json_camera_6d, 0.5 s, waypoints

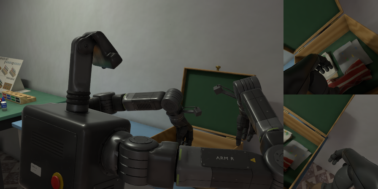R 354 157 1044, -12 97 23, 64 -11 76, 59, tips 15 10 124, 24 84 125, 6 84 125, -10 41 66, -21 39 59. L 167 215 1211, -11 99 10, -61 1 -80, 52, tips 15 -13 124, 21 -80 126, 4 -81 126, -13 -81 122, -27 -82 109. Base. Camera 615, -1 -97 -25
{"right": {"position": [0.354, 0.157, 1.044], "rotation": [-0.762, -0.238, 0.603, 0.637, -0.109, 0.763], "gripper": 0.059, "thumb": [0.015, 0.010, 0.124], "index": [0.024, 0.084, 0.125], "middle": [0.006, 0.084, 0.125], "ring": [-0.010, 0.041, 0.066], "little": [-0.021, 0.039, 0.059]}, "left": {"position": [0.167, 0.215, 1.211], "rotation": [0.788, 0.148, -0.598, -0.606, 0.010, -0.796], "gripper": 0.052, "thumb": [0.015, -0.013, 0.124], "index": [0.021, -0.080, 0.126], "middle": [0.004, -0.081, 0.126], "ring": [-0.013, -0.081, 0.122], "little": [-0.027, -0.082, 0.109]}, "base": [0.000, 0.000, 0.000]}

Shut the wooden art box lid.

{"right": {"position": [0.360, 0.119, 1.044], "rotation": [-0.763, -0.226, 0.606, 0.646, -0.213, 0.733], "gripper": 0.060, "thumb": [0.015, 0.010, 0.124], "index": [0.024, 0.084, 0.125], "middle": [0.006, 0.084, 0.125], "ring": [-0.010, 0.041, 0.066], "little": [-0.021, 0.040, 0.059]}, "left": {"position": [0.146, 0.158, 1.207], "rotation": [0.768, 0.149, -0.623, -0.636, 0.068, -0.769], "gripper": 0.052, "thumb": [0.015, -0.013, 0.124], "index": [0.021, -0.081, 0.126], "middle": [0.004, -0.081, 0.126], "ring": [-0.013, -0.081, 0.122], "little": [-0.027, -0.082, 0.109]}, "base": [0.000, 0.000, 0.000]}
